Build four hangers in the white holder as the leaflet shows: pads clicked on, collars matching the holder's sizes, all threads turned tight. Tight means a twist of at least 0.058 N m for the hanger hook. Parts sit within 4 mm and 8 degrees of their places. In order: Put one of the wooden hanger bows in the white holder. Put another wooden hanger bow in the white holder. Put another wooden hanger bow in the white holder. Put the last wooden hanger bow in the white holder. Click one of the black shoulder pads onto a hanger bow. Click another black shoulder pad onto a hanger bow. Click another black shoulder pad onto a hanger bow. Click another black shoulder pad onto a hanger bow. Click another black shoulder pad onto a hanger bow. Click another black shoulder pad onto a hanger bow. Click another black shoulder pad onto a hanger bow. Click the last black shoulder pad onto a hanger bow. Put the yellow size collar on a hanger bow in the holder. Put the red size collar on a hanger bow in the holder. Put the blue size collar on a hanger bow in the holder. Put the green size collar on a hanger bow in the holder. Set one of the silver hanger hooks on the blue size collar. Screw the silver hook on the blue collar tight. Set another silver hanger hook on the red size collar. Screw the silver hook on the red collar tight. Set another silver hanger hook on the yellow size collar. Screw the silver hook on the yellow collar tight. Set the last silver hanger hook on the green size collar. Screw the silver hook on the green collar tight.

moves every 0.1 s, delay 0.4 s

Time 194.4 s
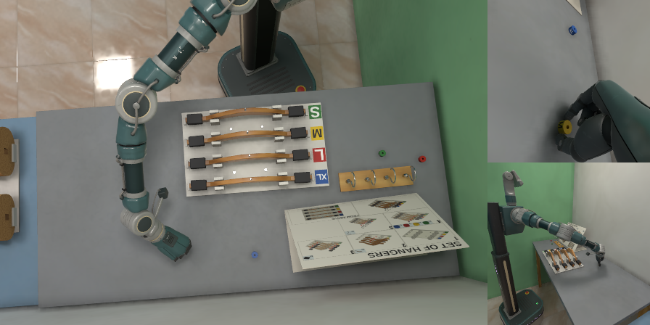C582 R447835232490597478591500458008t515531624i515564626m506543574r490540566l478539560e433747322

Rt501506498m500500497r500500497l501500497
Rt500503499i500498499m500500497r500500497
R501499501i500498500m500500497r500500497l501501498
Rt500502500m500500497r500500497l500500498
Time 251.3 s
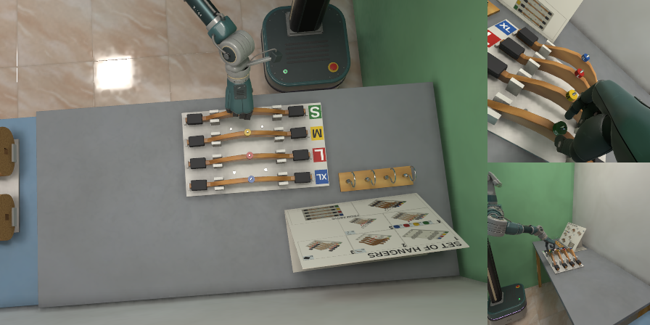C582 R498806333500600500509500400014t515526624i515568625m506543572r490541565l478540559e443734419

hold
R501497501
R501490501e500490501
R501482501e500480500
R501476501e500474500
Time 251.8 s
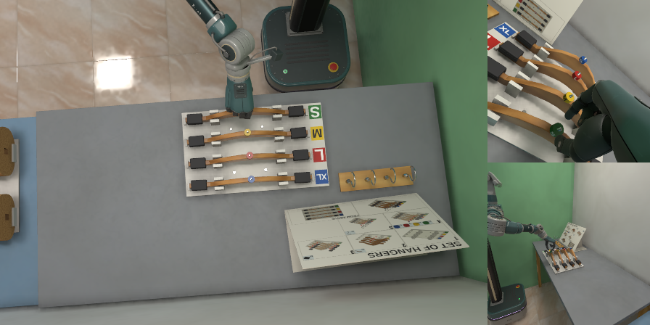C582 R498804333500600500509500400015t515526624i515568625m506543574r490540566l479539559e443733419

R501474501e500475501
R501475502e500476501
R501481502e500479501
R501489501e500487500
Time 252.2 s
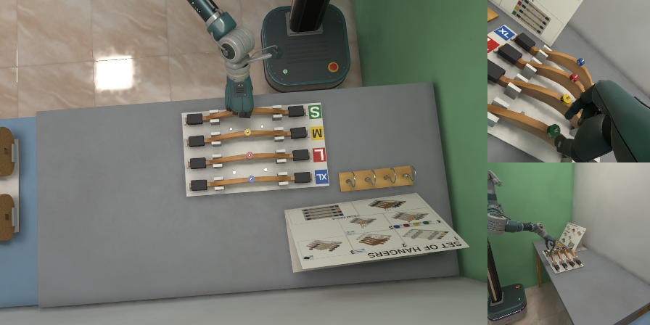C582 R498800333500600500509500400015t515526624i515568625m506544574r490540566l479539559e443730419

hold
hold
hold
hold
